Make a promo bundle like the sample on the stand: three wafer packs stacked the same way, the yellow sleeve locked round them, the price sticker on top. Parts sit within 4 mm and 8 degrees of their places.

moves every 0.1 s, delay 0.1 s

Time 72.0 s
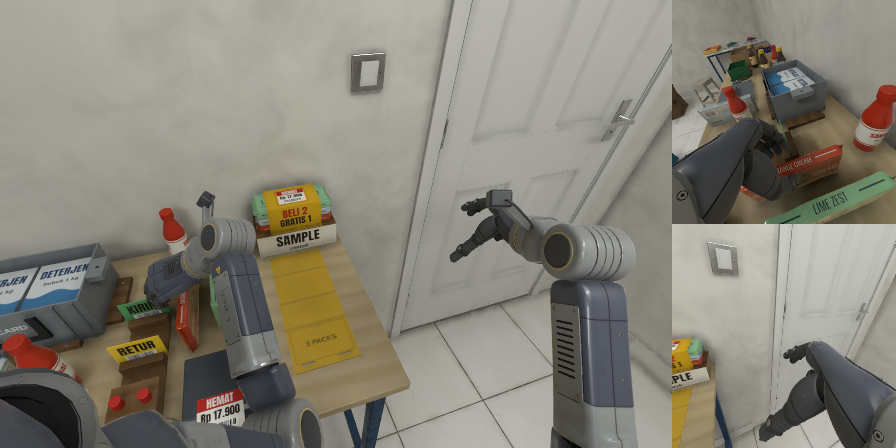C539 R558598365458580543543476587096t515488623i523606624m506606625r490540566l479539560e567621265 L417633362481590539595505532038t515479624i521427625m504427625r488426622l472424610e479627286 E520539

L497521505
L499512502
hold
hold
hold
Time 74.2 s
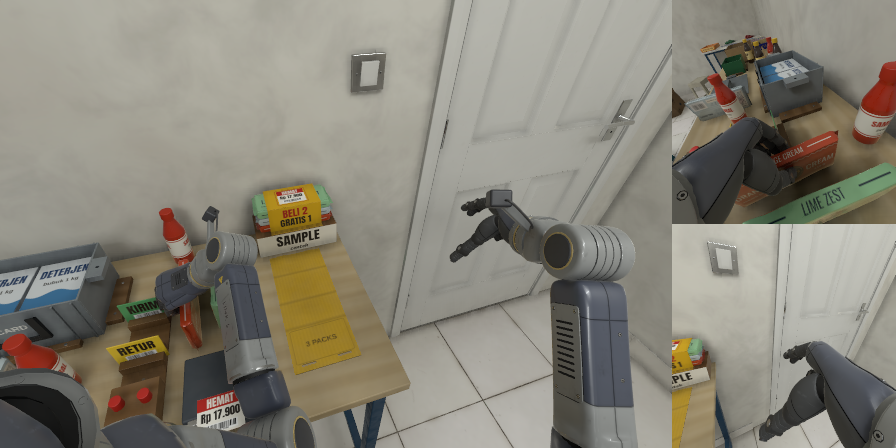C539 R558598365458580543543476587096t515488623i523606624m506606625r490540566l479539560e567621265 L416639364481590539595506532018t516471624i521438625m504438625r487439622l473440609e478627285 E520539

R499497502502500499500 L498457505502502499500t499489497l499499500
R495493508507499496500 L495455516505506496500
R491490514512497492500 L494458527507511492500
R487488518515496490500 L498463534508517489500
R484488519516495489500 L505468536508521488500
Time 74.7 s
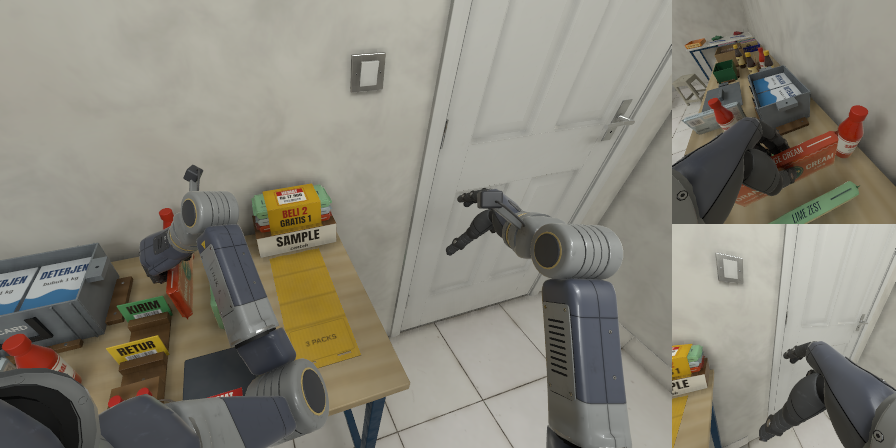C539 R555595370463577551538462585096t515488623i523606624m506606625r490540566l479539560e566621265 L415616373495588547598495520018t515471624i521438625m504438625r487439622l472439609e481614303 E520539

R481490517515494489500 L514473532507523488500
R480492513514493489500 L522477527506525488500
R480494510512493490500 L529481523505526488500
R479496508510493491500 L533484519503526489500
R478498506509493491500 L538488516502526490500
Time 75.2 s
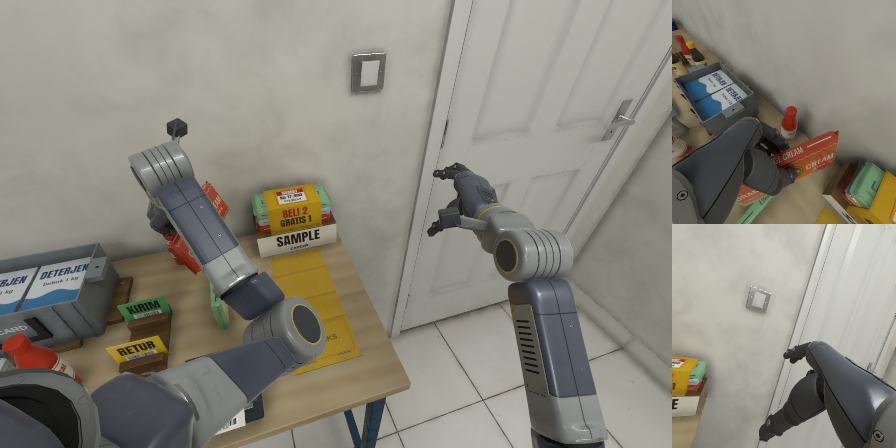C539 R545591379471570566517436575096t515488623i523606624m506606625r490540566l479539560e565621265 L427604389537579549593472474018t515471624i521438625m504438625r487439622l472439609e479601315 E520539

R478499505508492491500 L541490513502526491500
R477500503507492491500 L544492510501526491500e504484507
R478500502507492492500 L546494509501526491500e504484507
R477502501506492492500 L549496507500526491500
R477502500505492492500 L551497505500527492500
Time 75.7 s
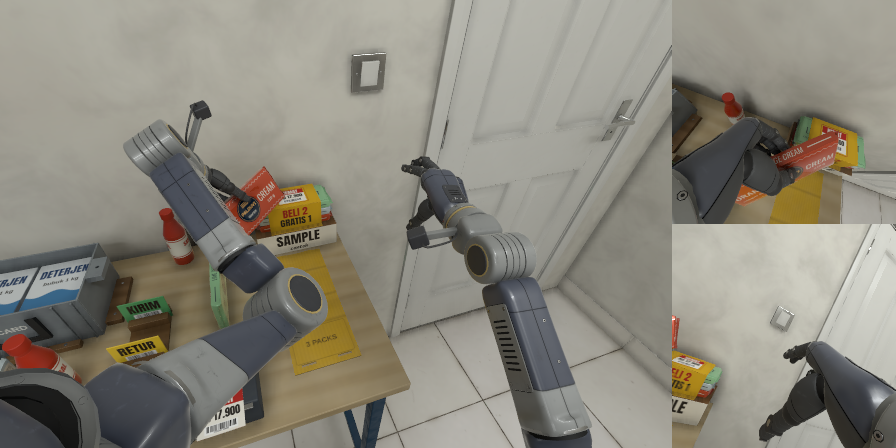C539 R534591382472565570497426567096t515488623i523606624m506606625r490540566l479539560e566620266 L449600395566570526567460437018t515471624i521438625m504438625r487439622l472439609e480594318 E520539

R476502499504492492500 L553498504500527493500
R477503498503492492500 L554500503500526493500
R476504497503492492500 L556501502500526492500
R477504497503492492500 L557501501500526492500
R478504496502492493500 L553501499500524494500
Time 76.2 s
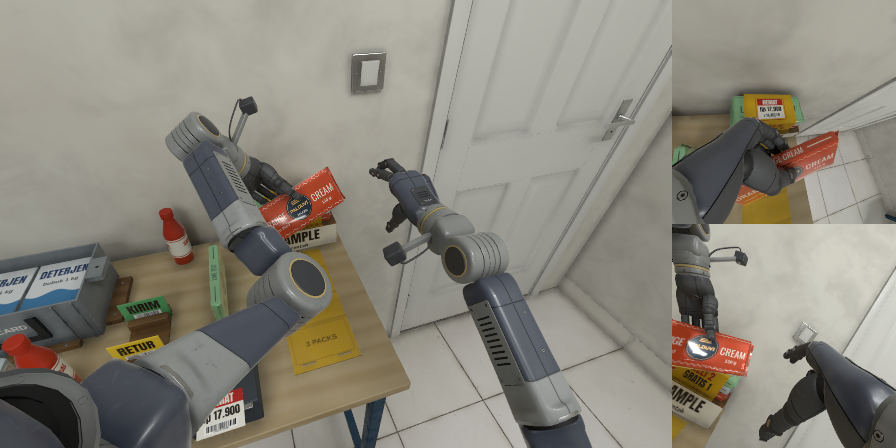C539 R519593382471565571474424559096t515488623i523606624m506606625r490540566l479539560e568617268 L482599396580558484517453413018t515471624i521438625m504438625r487439622l472439609e482587320 E520539

R482503496502494494500 L547502498499521495500
R486502496502495495500 L536502498500515496500
R490501497501497497500 L524501499500510497500
R495500498500498499500 L512500499500505499500
R498500498 L503499498
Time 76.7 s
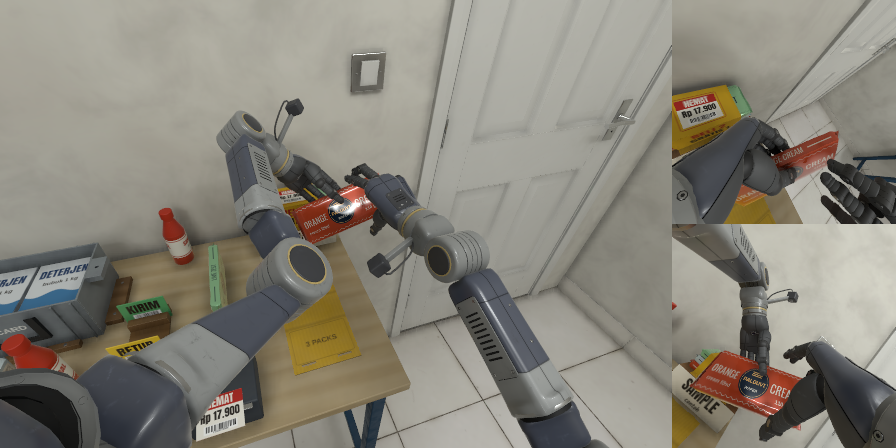C539 R511595381471565570462425554096t515488623i523606624m506606625r490540566l479539560e569615270 L501600395575552459486452413018t515471624i521438625m504438625r487439622l472439609e481583322 E520539

R501500498500500500500
Lt498489497l501501500
R500499498 L500499499
hold
R500500500
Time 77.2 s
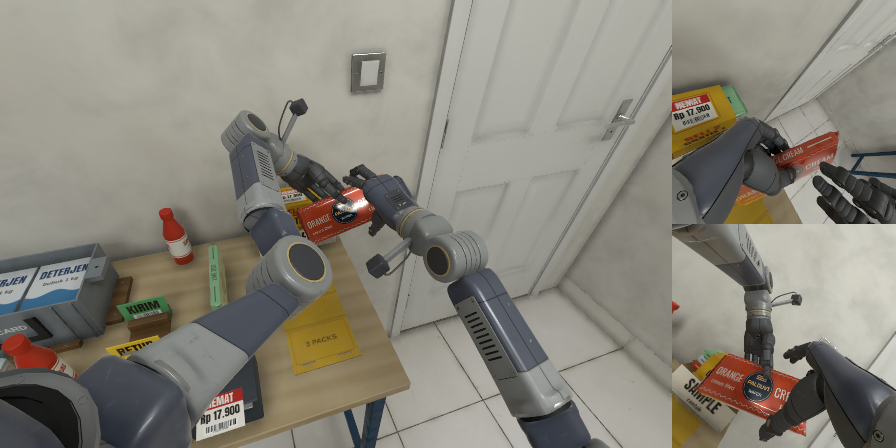C539 R511595381471566570461425554096t515488623i523606624m506606625r490540566l479539560e569615270 L502600395575552459486452413018t515471624i521438625m504438625r487439622l472439609e482583322 E520539

R498503504500499500500
R496508508499498501500
R494511513499497502500
R493513515499497502500e506484512
R495512512499497502500
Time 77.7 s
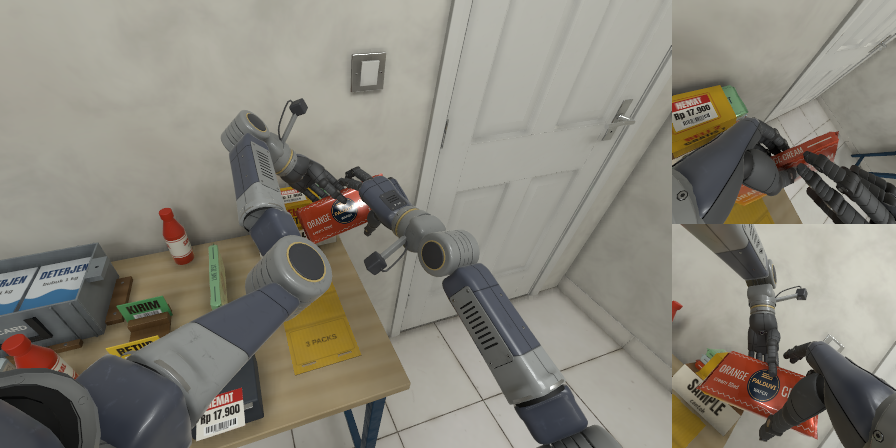C539 R508600387467566567461426554096t515488623i523606624m506606625r490540566l479539560e570611274 L502600395575552460487452413018t515471624i521438625m504438625r487439622l472439609e482583322 E520539

R498508509
R499503504
hold
hold
hold
R500499498
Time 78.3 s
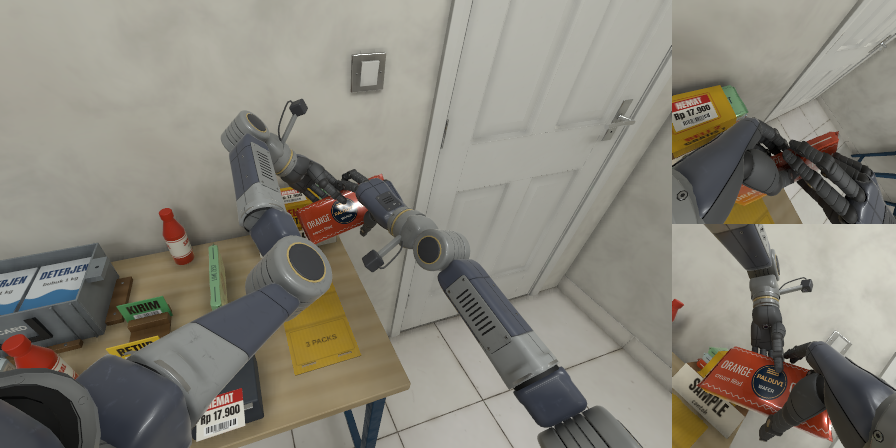C539 R507603390465566566460425554096t515488623i523606624m506606625r490540566l479539560e571608276 L502600395575552460487452413018t515471624i521438625m504438625r487439622l472439609e482584322 E520539

Rt500504501i500493501m500496500 Lt499489497i499505499l499500500
Ri500492501m500495500
Rt500504501i500493501m500495500
Rt500507501i501495500m500495500
Rt500506500i501495500m500495500 Lr501503499l501501500
Rt500505500i500501500m500495500
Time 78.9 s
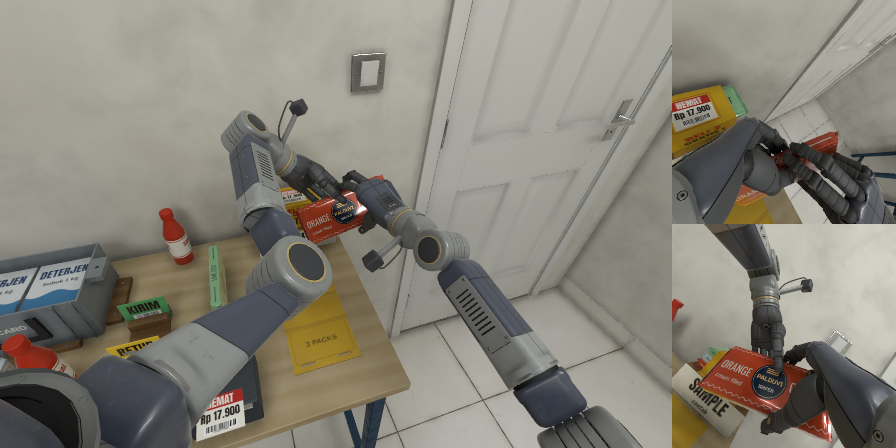C539 R507603390465566566460425554086t515496625i524595625m506598625r490540566l479539560e571608276 L502600395575552460487452413018t515471624i521438625m504438625r487439622l472439609e482584322 E520539

Rt500498500m500495500
Rm500495500
Rt500504500i500498500m500499500l500500499
Rt500511501i500496500m500498500r500501498l500501498
Rt500514501i500494501m500495500r500500497l501500497
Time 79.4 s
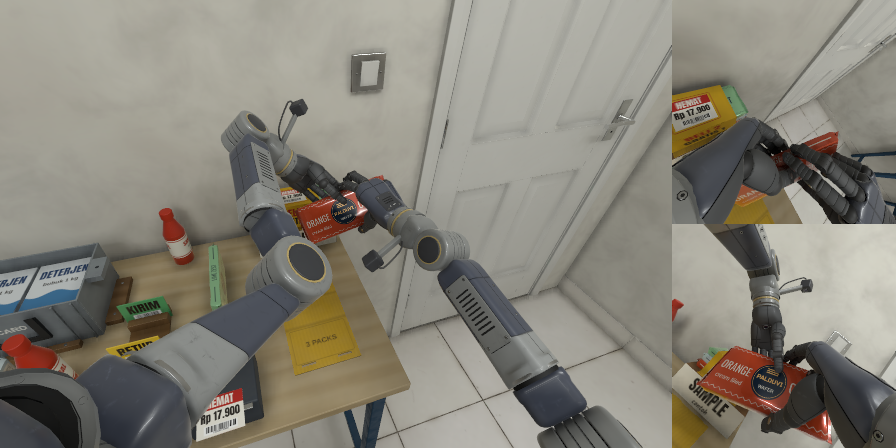C539 R507603390465566566460425554084t515496624i524596626m506595625r490540566l478539560e571608276 L502600395575552460487452413018t515471624i521438625m504438625r488439622l472440609e482584322 E520539

Ri500494501m500493500r500500497l501501497
Rt500512501r500500497
Rm500493500r500500497l501501498
Rr500500497l500500498
Rr500500497l500500498 Lr500502499l499501500
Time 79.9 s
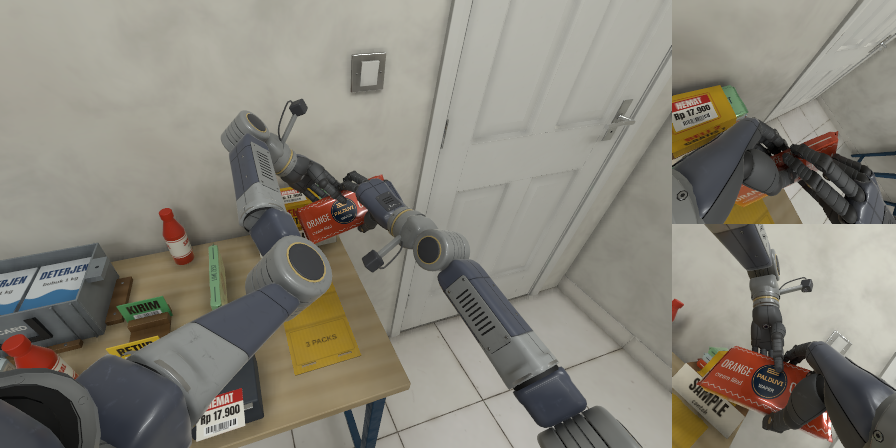C539 R507603390465566566460425554082t515498625i524595626m506595625r490540561l479540555e571608276 L502600395575552460487452413018t515471624i521437625m504438625r488439622l472440609e482584322 E520539

hold
Rt501512501r500501497l500501498
hold
hold
R500498497r500501499l500501498
hold
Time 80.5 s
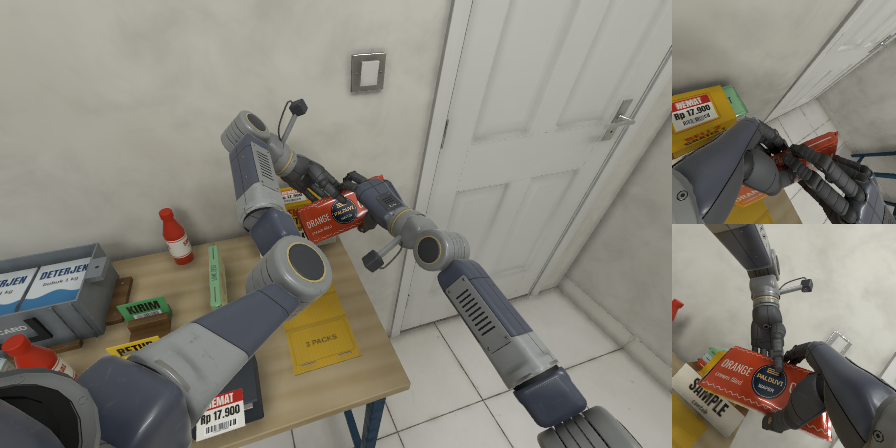C539 R507603390465566566460425554082t515498625i524595626m506595625r490541557l478541552e571608276 L502600395575552459487452413018t515471624i520438625m504438625r488439621l471440609e482584322 E520539

hold
Rr499502499 Lt499492498i500504499m500502500r500501500
Lt500497500i500501500m500501500
Lt500501500i500499500m500499500r500499500l500499500
Lt500502500i500498500m500498500r500498500l500497500
Lt500503500i500497500m500496500r500496500l500496500
Lt500503500i500496500m500495500r500495500l500495500
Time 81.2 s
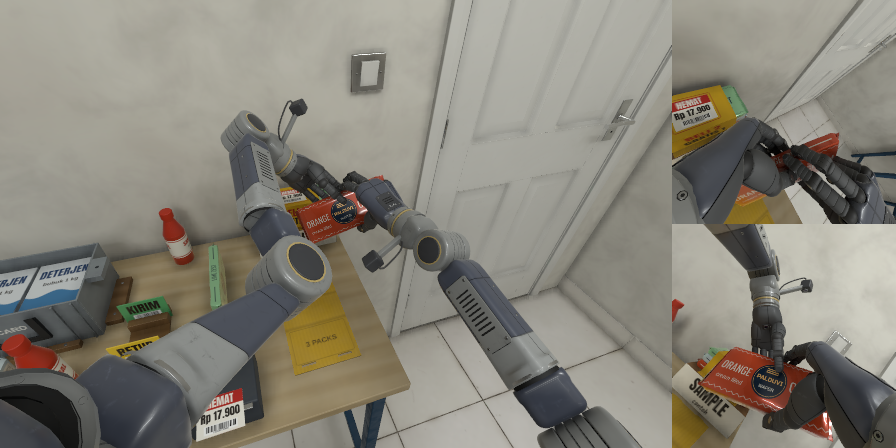C539 R507603390465566566460425554080t515499625i524594626m506594625r490543556l478542551e571608276 L502600395575552460487452413023t515474625i521435626m504436625r487437622l471437609e482584322 E520539

Lt500506500i500491500m500492500r500490500l500490500
Lm500493500r500491500l500490500
Ll501491500
hold
Ll501498500
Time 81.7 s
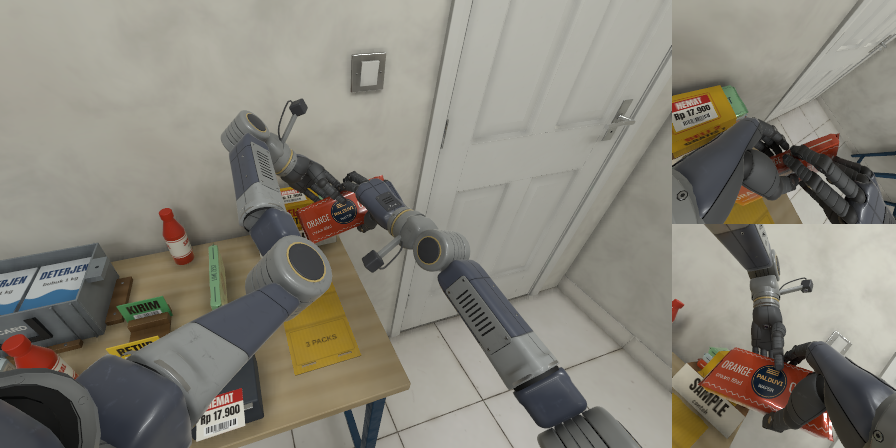C539 R507603390465566566460425554080t515499625i524594626m506594625r490543556l478542551e571609276 L502600395575552460487452413038t514480625i521426626m504427625r487426622l473424609e482584322 E520539

hold
L499498499
L494493503
L488486508
R500501496498499501500 L482479513
R499506491495499501500 L479476515
R497518481488498501500 L484482511
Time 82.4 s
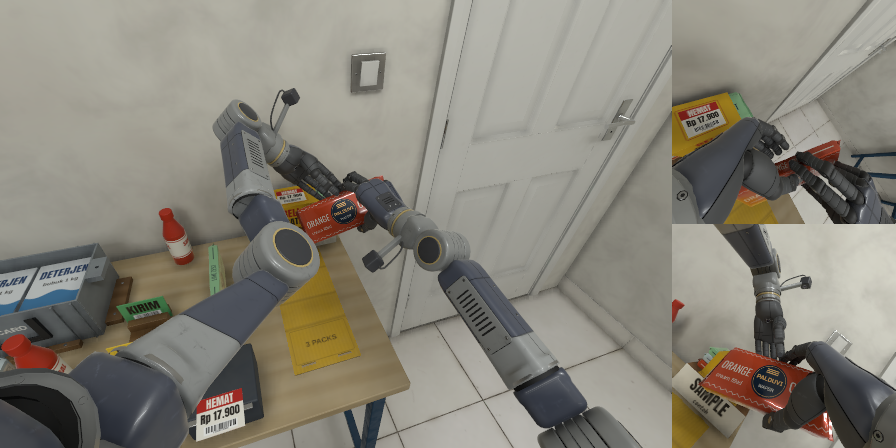C539 R507603389464567565461426554080t515499625i524594626m506594625r490543556l478542551e571608276 L497595399575552459486452413038t514480625i521426626m504427625r487426622l473424609e476578325 E520539

R496530472481497501500 L492490505
R495537466476497502500
R493538464475498503500 L501498498
R491538463475499503500 L501499498
R489538463474501503500e500507493
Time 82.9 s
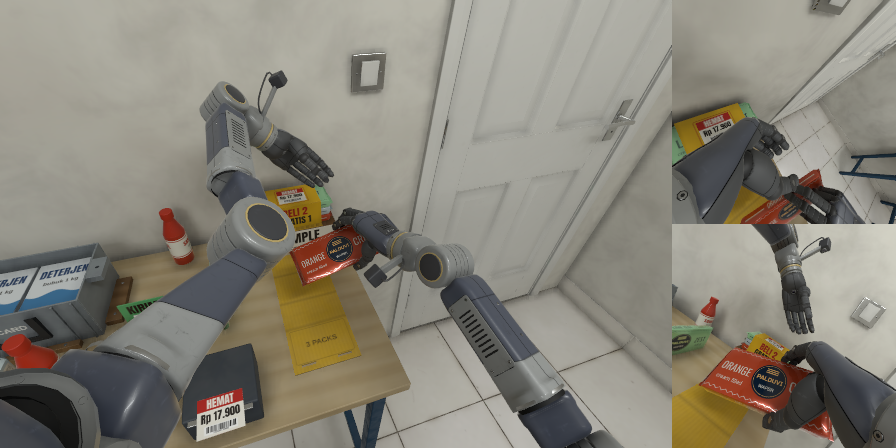C539 R504622372459585533460451577080t515499625i524594626m506594625r490543556l478542551e571615269 L492590403575552459487452413038t514480625i521426626m504427625r487426622l473424609e470572328 E520539

R488538462474502503500
R488536463475503503500
R488533465477504503500
R489527469480504502500
R492520477485503501500
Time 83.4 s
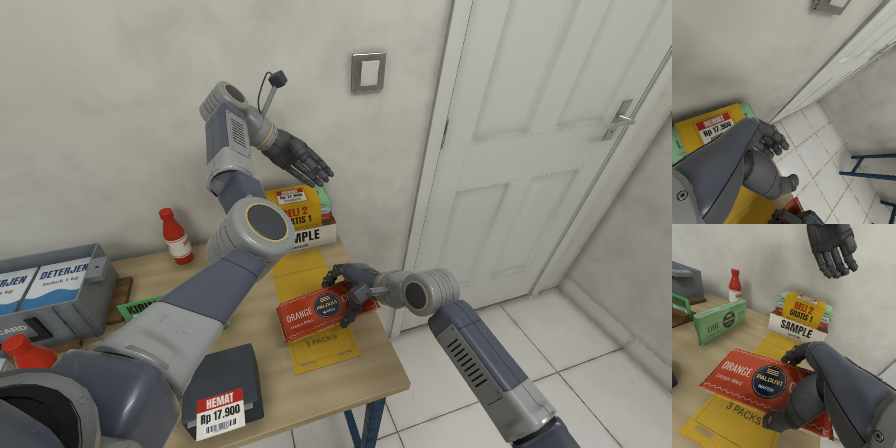C539 R497642352454589495467488594080t515499625i524594626m506594625r490543556l478542551e569620265 L492590403575552459487452413038t514480625i521426626m504427625r487426622l473424609e470572328 E520539

R494514484490502501500
R497507491495501501500 L501499498
hold
hold
hold
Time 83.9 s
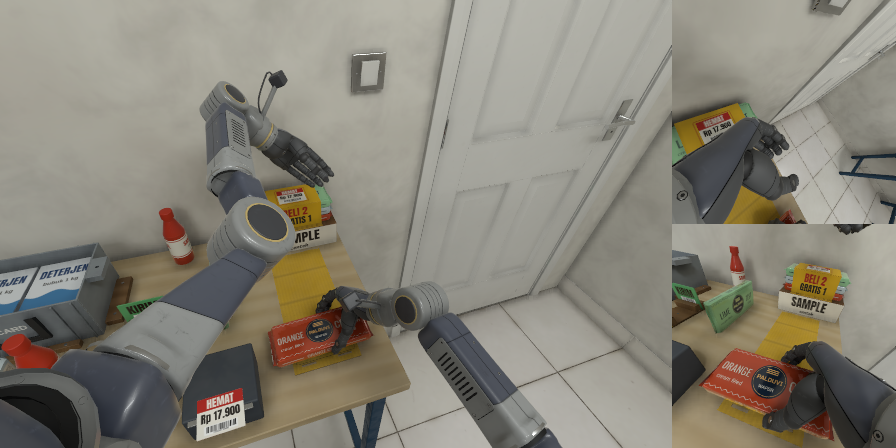C539 R495647346453587485470500595080t515499625i524594626m506594625r490543556l478542551e568621264 L492590403575552460487452413038t514480625i521426626m504427625r487426622l473424609e470572328 E520539

hold
hold
R501499500 L501499497
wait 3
R501505500499500503500
R502512501499500505500
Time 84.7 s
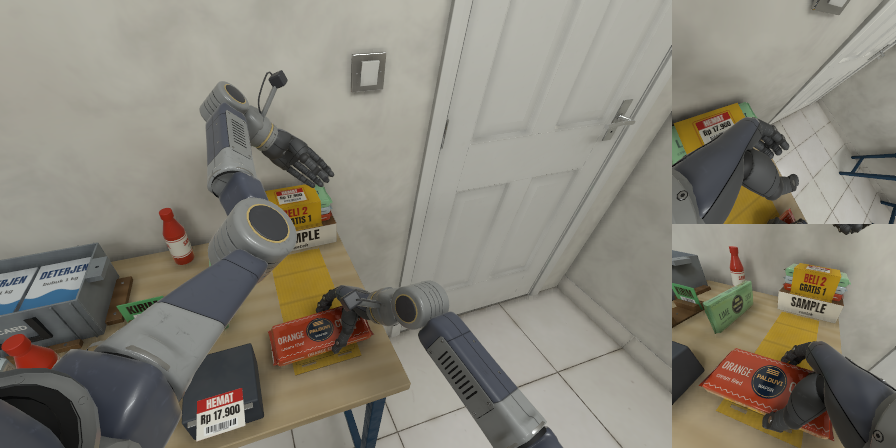C539 R495648346453587485470500595080t515499625i524594626m506594625r490543556l478542551e568621264 L492590403575552460487452413038t514480625i521426626m504427625r487426622l473424609e470572328 E520539

R502514500
R502511499500500502500
R501506499
hold
hold
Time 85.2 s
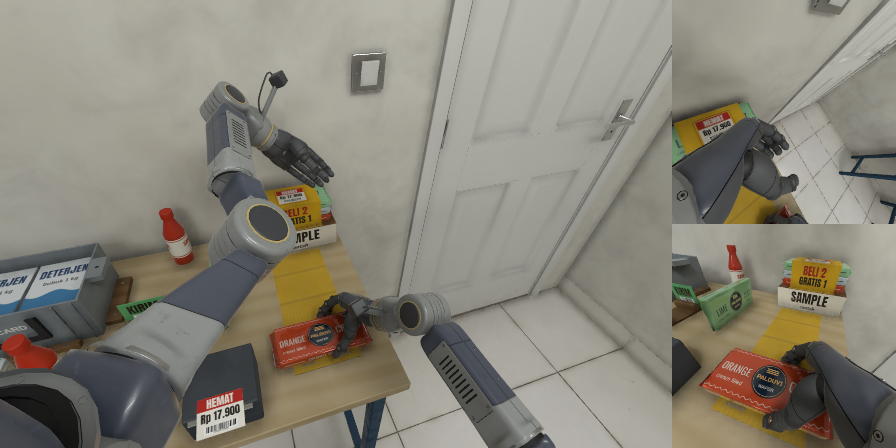C539 R495653347448584484469499595080t515499625i524594626m506594625r490543556l478542551e568623262 L492590403575552460487452413038t514480625i521426626m504427625r487426622l473424609e470572328 E520539

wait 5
Rt500505500i499498500m500497500
Rt499500500i500499500m500499500
Rt500498500i500502500m500502500
Rt500498500i500503500m500503500
R500500498t500497500i500504500m500504500
Rt500493499i500507499m500510500r500499502l500499501
R500500499t500492499i500507499m500513500r501497503l501497503
Ri500505499m500512499r500499505l500499504
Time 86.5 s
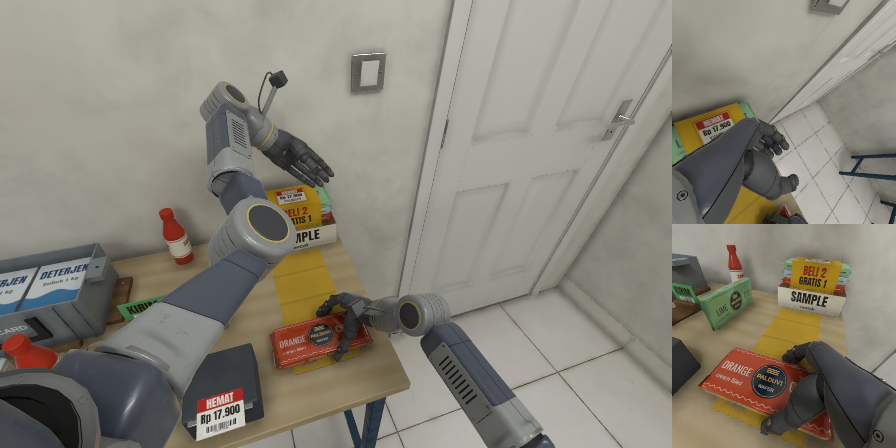C539 R495653347448584484470499595096t515490624i524604625m507604625r490541557l478540552e567623262 L492590403575552460487452413038t514480625i521426626m504427625r487426622l473424609e470572328 E520539

Rm499507499r500499504l500499503
Rm499501500r500499503l501499505
Rm500497501r500501505
Ri500501500m500496501r500501506l501500504
R502494499r500500505l500500502
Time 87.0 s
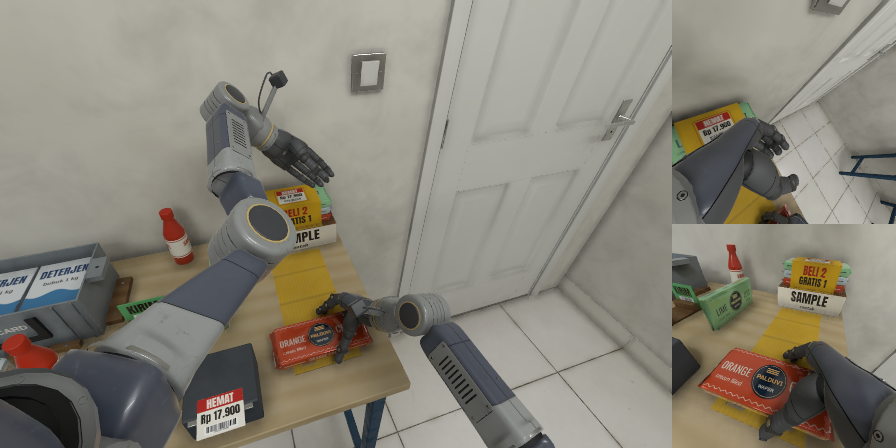C539 R495653347448584484470499595096t515488623i524605625m506608626r490541565l479539559e567623262 L492590403575552460487452413038t514480625i521426626m504427625r487426622l473424609e470572328 E520539

R506483500r500500505
R508469501r500499501
R507459501r500500499e509487513
R505455501r500500498
R503454500
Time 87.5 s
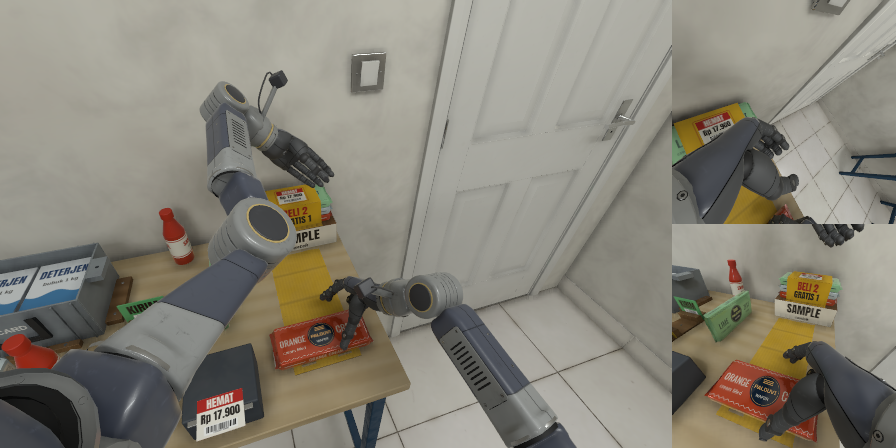C539 R498637348448584484470499595096t515488623i524606624m506607626r490540567l479539560e571618266 L492590403575552460487452413038t514480625i521426626m504427625r487426622l473424609e470573328 E520539

R501453499r500500499
R500453498
R500459498
R500468498
R500480499
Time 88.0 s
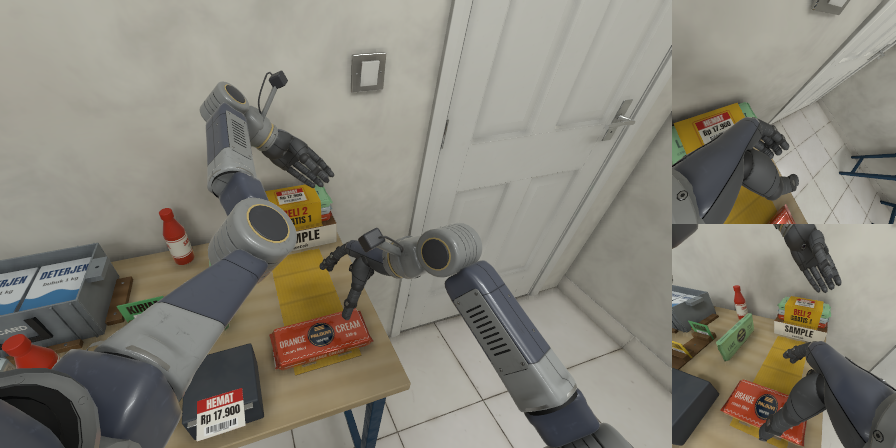C539 R499615347448584484470500595096t515488623i524606624m506607626r490540566l479539560e572610274 L492590403575552460487452413038t514480625i521426626m504427625r487426622l473424609e470573328 E520539

R500491499
hold
hold
hold
Le494504501
Le489508502
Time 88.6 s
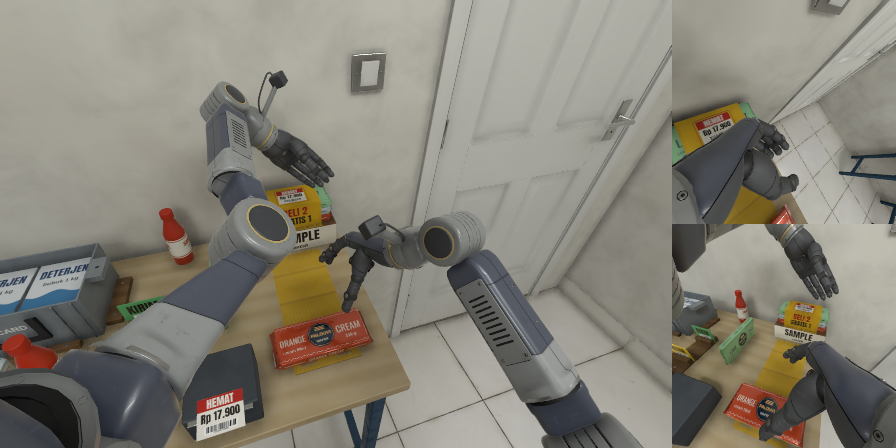C539 R498613348448584484470500595096t515488623i524606624m506607626r490540566l479539560e572609275 L492590403575552460487452413038t514480625i521426626m504427625r487426622l473424609e469573328 E520539

L500499498e487510501
Le486509501
Le486508501
Le487506501
Le485506501
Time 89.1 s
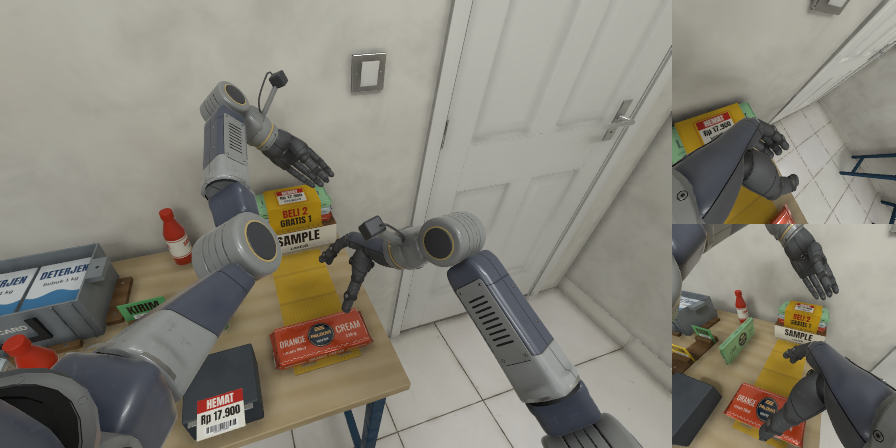C539 R498613348448584484469500595096t515488623i524606624m506607626r490540566l479539560e572609275 L492590403575552459487452413038t514480625i521426626m504427625r487426622l473424609e464578329 E520539

Le484505501
hold
Le493501501
hold
hold
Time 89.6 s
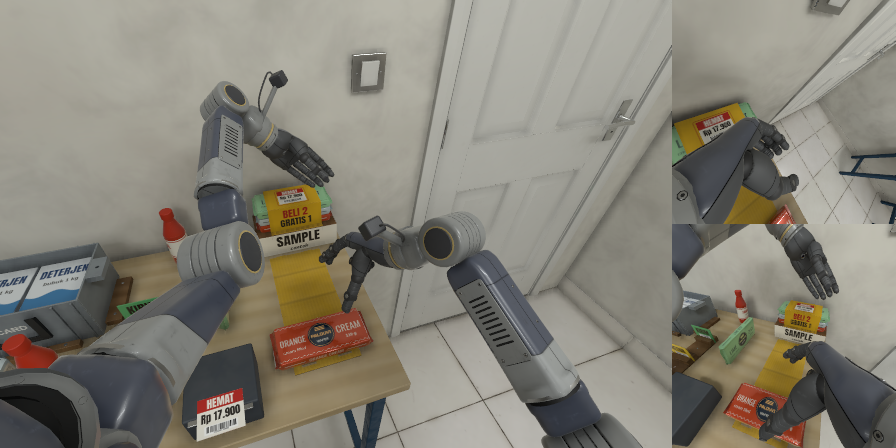C539 R498613348448584484470500595096t515488623i524606624m506607626r490540566l479539560e572609275 L492590403575552459487452413038t514480625i521426626m504427625r487426622l473424609e458581329 E520539

hold
hold
B498502502
B491508507
R500499498 B481516515
B471524524
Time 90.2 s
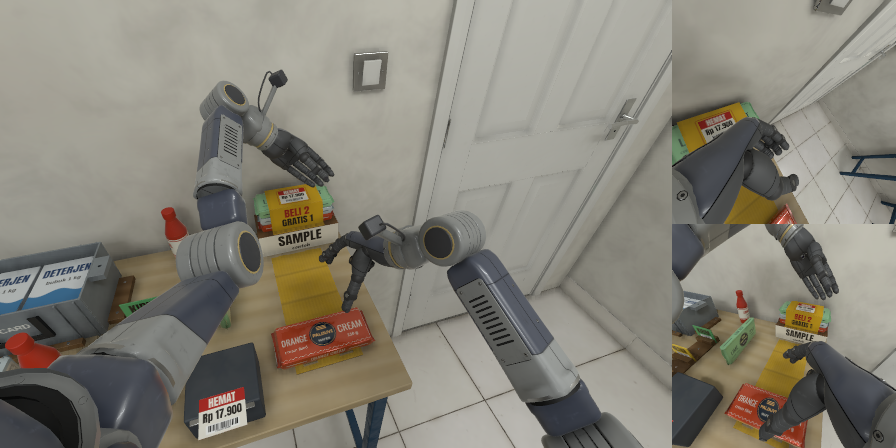C540 R498613347448584484470500595096t515488623i524606624m506607626r490540566l479539560e568609273 L492590402575553459487452413038t514480625i521426626m504427625r487426622l473424609e454581326 E520539

B463530531
B457535535
B454539538
B452540540
B452539540
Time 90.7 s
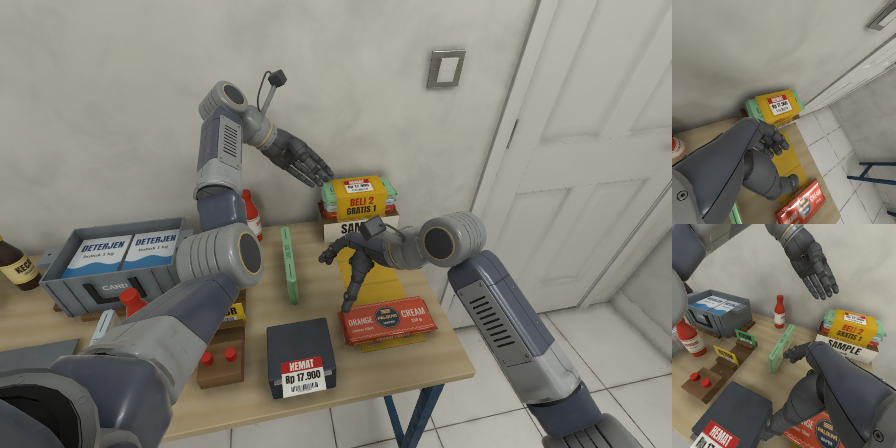C539 R498613347448584484469500595096t515488623i524606624m506607626r490540566l479539560e568609274 L492590402575552460487452413038t514480625i521426626m504427625r487426622l473424609e453581326 E520539

B454537538
B459534534
B465529529
B474522522
B483514514
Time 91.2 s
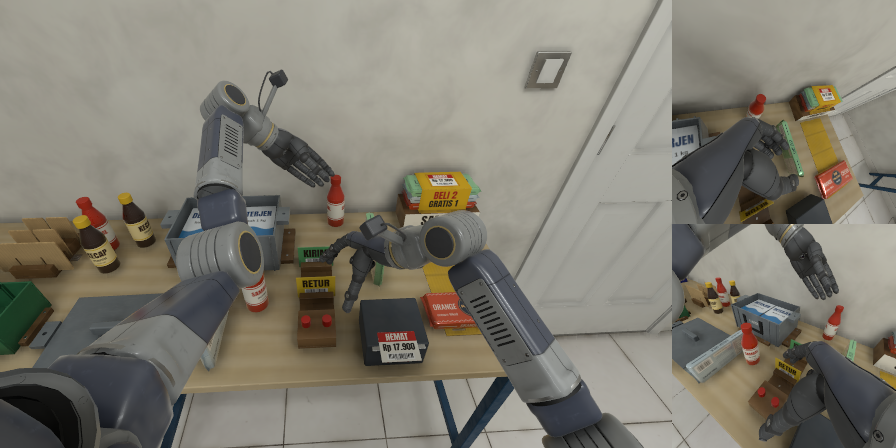C539 R499613348449584484469500595096t515488623i524606624m506607626r490540566l479539560e574609275 L493590403575552460486452413038t514480625i521426626m504427625r487426622l473424609e460581329 E520539

B493507507
B496506505
B493513509
B485524516
B478534524
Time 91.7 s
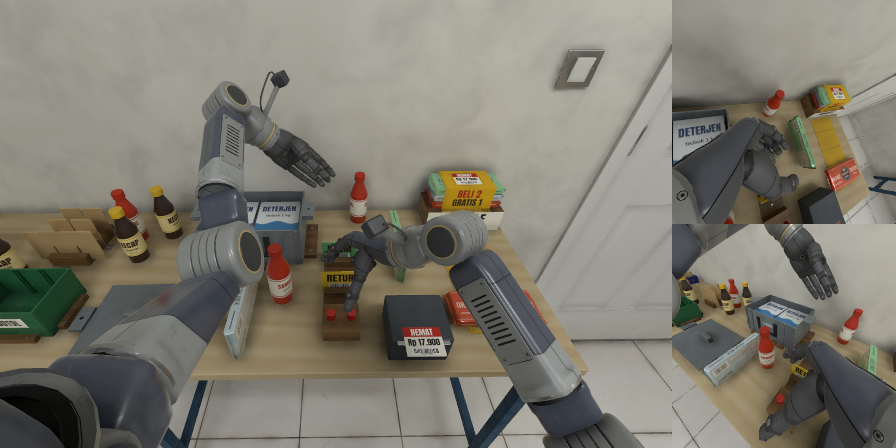C540 R498613348448584484470500595096t515488623i524606624m506607626r490540566l479539560e567609274 L492590402574553459487452413038t514480625i521426626m504427625r487426622l473424609e452581327 E520539

B472542530
B468548534
B466552537
B465553539
B465553538
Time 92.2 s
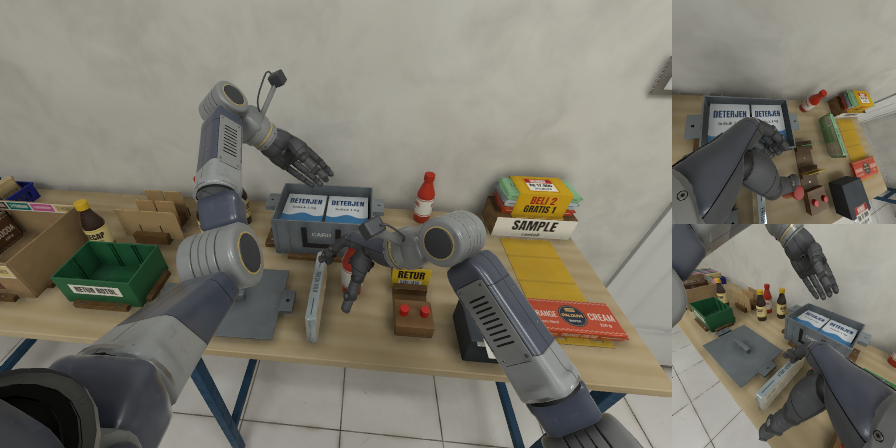C539 R498613347448584484469500595096t515488623i524606624m506607626r490540566l479539560e572609275 L492590402575552460487452413038t514480625i521426626m504427625r487426622l473424609e458581328 E520539

B466550536
B469546534
B474540530
B479533523
B485523516
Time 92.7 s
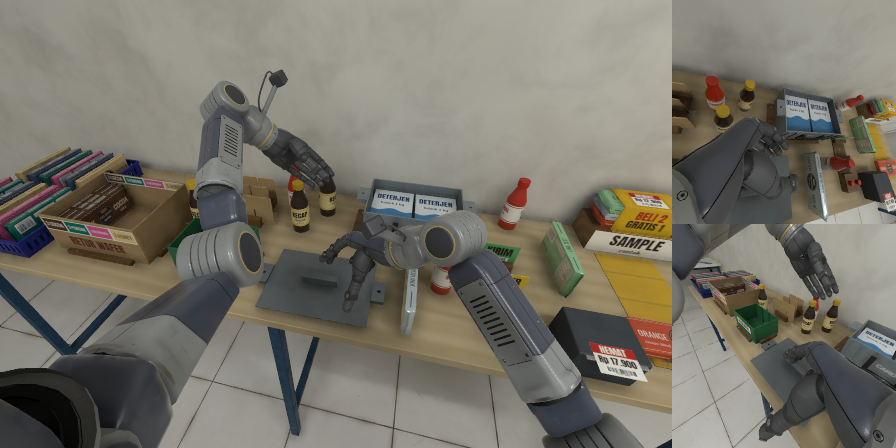C539 R499613348449584484469500595096t515488623i524606624m506607626r490540566l479539560e572609275 L493590403575552460486452413038t514480625i521426626m504427625r487426622l473424609e457581328 E520539

B492513509
hold
hold
hold
hold
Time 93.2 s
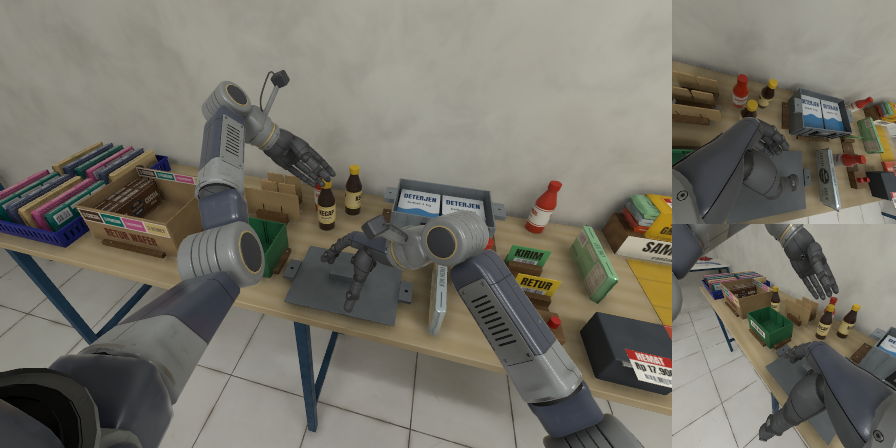C539 R499613348448584484470500595096t515488623i524606624m506607626r490540566l479539560e572609274 L493590403575552459487452413038t514480625i521426626m504427625r487426622l473424609e458581329 E520539

hold
hold
hold
hold
hold
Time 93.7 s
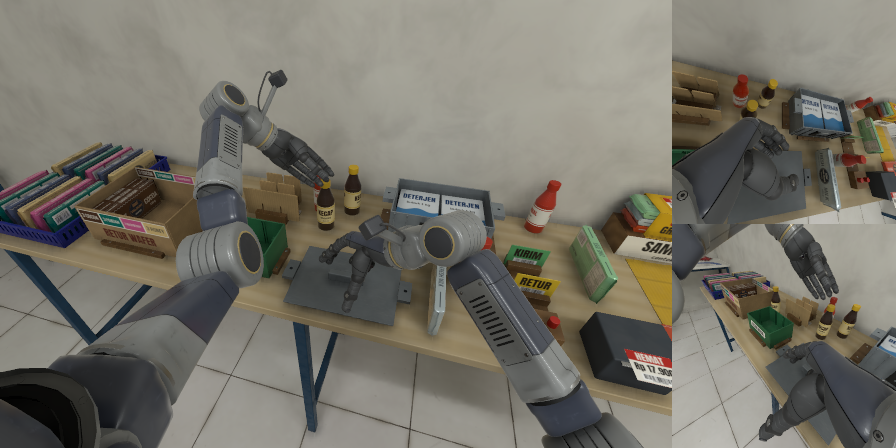C539 R499613348449584484469500595096t515488623i524606624m506607626r490540566l479539560e573609275 L492590403575552460487452413038t514480625i521426626m504427625r487426622l473424609e458581329 E520539

hold
hold
Ri499500500r500499503l500500501
Ri498500500m499499500r499500521l501497511
Ri497500500r497523548l500508536
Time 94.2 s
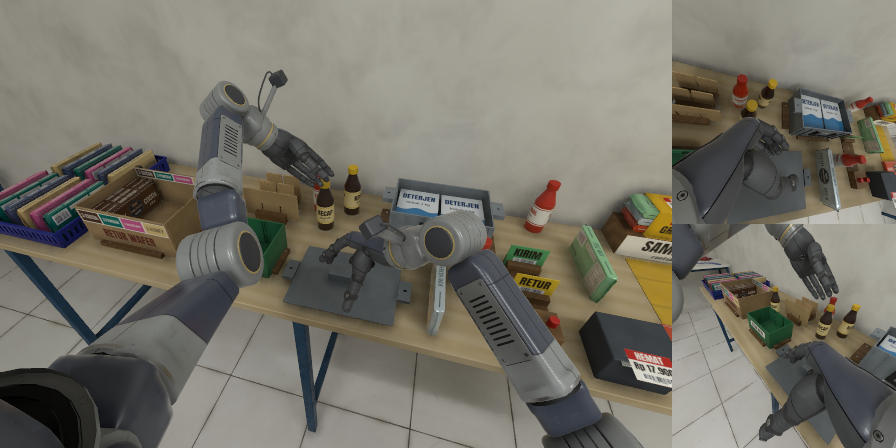C539 R499613348448584484470500595096t515488623i523606624m506607626r490539569l479538561e572609275 L492590403575552460487452413038t514480625i521426626m504427625r487426622l473424609e458581329 E520539

Rm498500500r497559549l494539546
Rr499559529l492561530
Rr500539506l493553505
Rr500516498l499525494
Rr500508499l501510495
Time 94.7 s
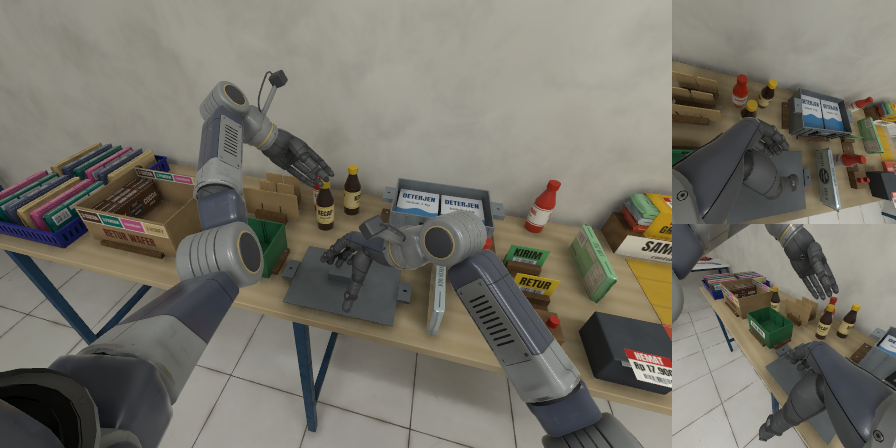C539 R499613348448584484469500595096t515488623i521606624m504607626r488603622l472598606e572609275 L492590403575552460487452413038t514480625i521426626m504427625r487426622l473424609e458581329 E520539

Li501499500
Rl499506497 Lt500506501i501492502m500495501r500504498l500501500
Lt500518501i502480501m501485502r501521487l502514497
Lt501527499i502477499m502475501r502533467l505530484
Lt501525497i502480498m502474499r502525457l506535461
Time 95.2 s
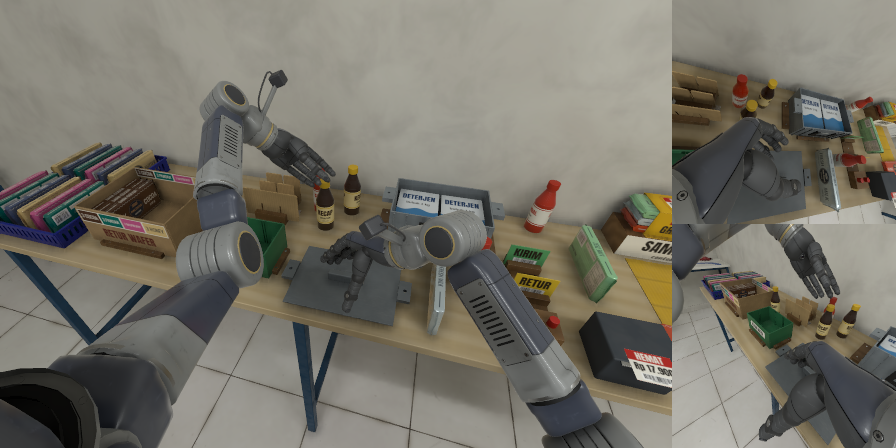C539 R499613348448584484469500595096t515488623i521606624m504607626r488607622l472604602e572609275 L492590403575552460487452413063t514492626i522412627m504416627r488442613l474434608e458581329 E520539

Lm502482498r502511462l503520460
Li501493499r501501479l501505471
Li500497499r500500492l500499488
hold
Lr500500499l500500498
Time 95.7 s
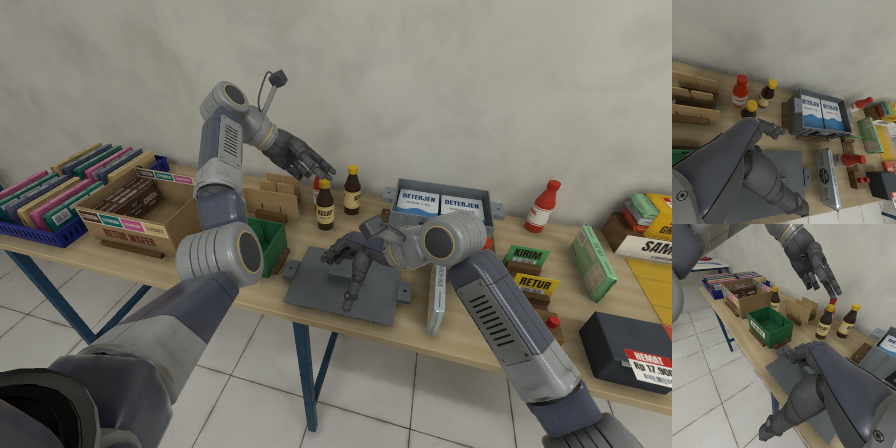C539 R499613348448584484469500595096t515488623i521606624m504607626r488607622l472604602e572609275 L492590403575552460487452413096t515512623i524396625m507394625r490460567l479461561e458581329 E520539

hold
R503497500500502500500t500506501i500494501m500493499r500493500l500495503
R508491506499506500500t500511501i500488501m500488499r500488500l500491505 L502498497501500501500
R515484512499512500500t500514501i500486501m500488500r500489500l500491504 L503497495502500501500
R522479517498518499500t499513500i500488500m500487500r500489500l501490504 L504496493504499502500
R528476520498523499500t499512500i500489500m500487500r500489500l501492503 L505495493504499502500
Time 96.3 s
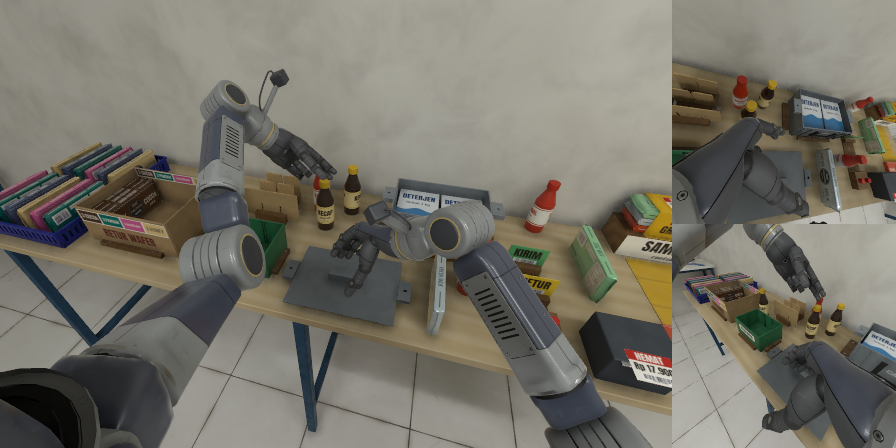C539 R504607353447584491486502599073t515503624i521590626m504592625r488593622l472593607e573606277 L493589402574555462488455412096t515512623i524396625m507394625r490460567l478461560e460583328 E520539

R530475522498526500500t500513500i500489500m500488500r500489500l500486502 L505495493504499503500
R531477521498527500500t500512500i500489500m500488500r500489500l500487501 L505495492505499503500
R530481518499527500500t500501500i500498500m500497500l500494499 L506495492505499503500
R529485516500527500500t500503500i500498500m500499500r500493500l500497499 L506495492505500503500
R528489513500527500500i500495500m500496500r500495500l500497500e501491505 L506494492505500502500
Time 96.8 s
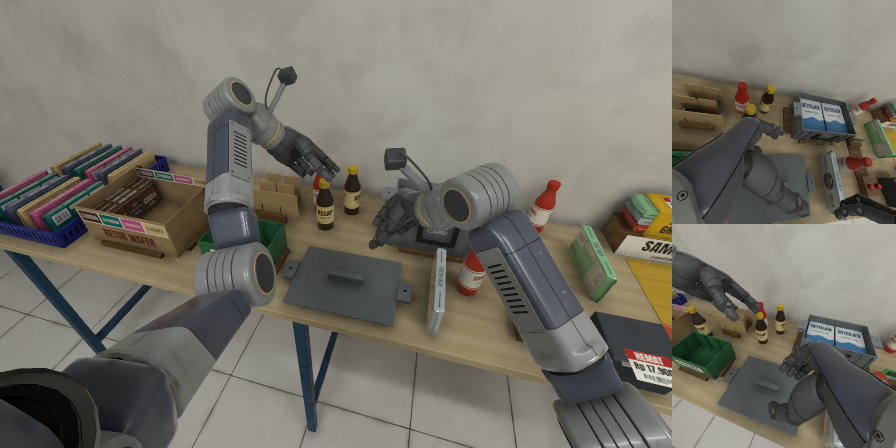C539 R521596365448584515535505593049t515515625i521579626m504579625r488578622l473578609e574600281 L496587399572562468492462408096t515512623i524396625m507394625r490460567l478461560e463589326 E520539

R527494511501528501500t500504500i500495500e501493504 L506494491505499502500
R526498508502528501500t500501500i500499500m500499500l500499500 L505494492505499503500
R525503505502527501500t500505499i500498499m500499500 L505495492505499503500
R523507503503527501500t500501500i500499500m500499500 L506495492505499503500
R522512501504528501500t500502500i500498500m500499500 L506495492505499503500
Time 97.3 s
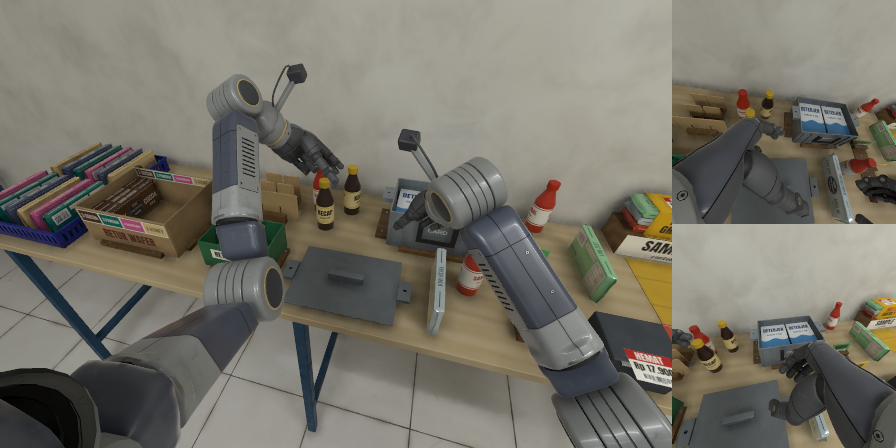C539 R535596371462582542577503564039t515520624i521573625m504574625r488574622l472576609e573599281 L498585395569568476495471405096t515512623i524396625m507394625r490460567l478461560e466593323 E520539

R520516498504528500500i501500500m500499500 L505495492505500503500
R520521495504527500500e493510496 L505494491505500503500
R519525492505527501500i500501500e494512494 L506495492505499503500
R518529490506527501500e492514492 L506495492505499502500
R516534487507527501500 L506494492505499502500
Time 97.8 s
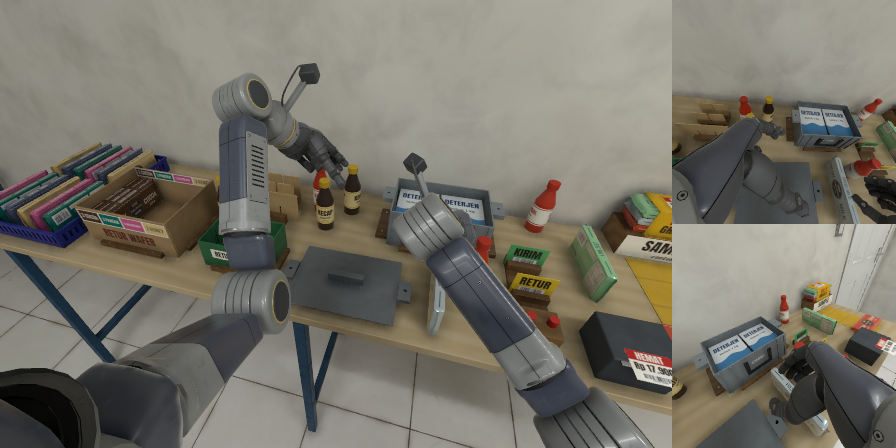C539 R547608369488577563598501518038t515520624i521573625m504573625r488574622l472576609e569606279 L501583392566573483498480402096t515512623i524396625m507394625r490460567l478461560e468597321 E520539

R515537485507526500500 L505495492505499503500
R513536485506523500500 L505496493505500503500
R510532487505519500500 L504496494504500502500
R507525489504515500500 L503497495
R504517492503510500500 L502498496501499501500
